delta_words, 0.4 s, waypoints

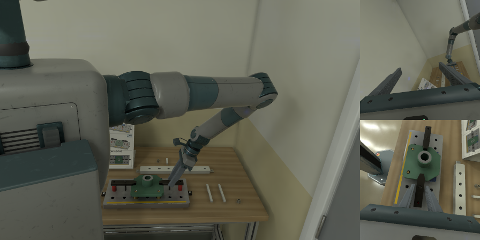R 1 731 959, -44 90 -4, -9 0 100, 36. L -594 190 924, 87 7 50, 44 35 -83, 128. Base. Camera 805, 2 41 91, 100 -6 0

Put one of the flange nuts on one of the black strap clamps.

R right 2 up 15 near 1 tipaway 0 L right 0 tipaway 0 B500500500
